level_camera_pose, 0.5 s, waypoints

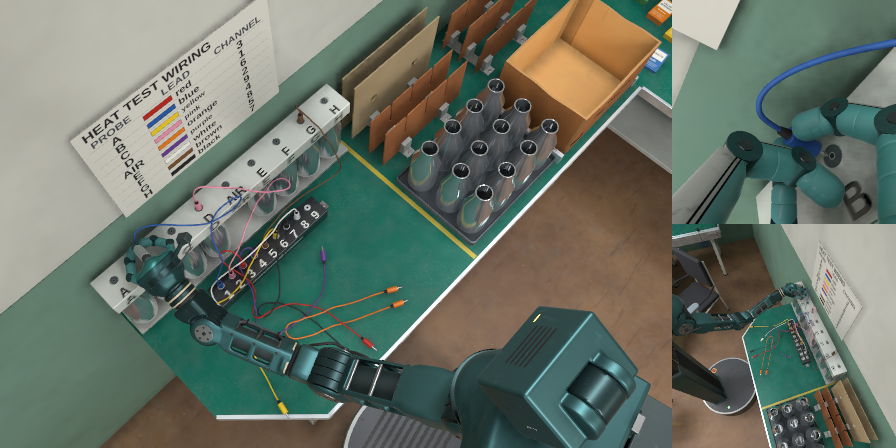R -410 1234 476, -67 27 69, 24 96 -15, 21, tips 0 29 104, 13 8 135, -11 6 135. Base. Camera 1505, 1 92 39, 100 -1 0
R397808369433527569524596485021t500500500i500500500m500500500 B500500500

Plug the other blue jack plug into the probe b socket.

R398811368433529569525595483007t500500501i492495494m509494493
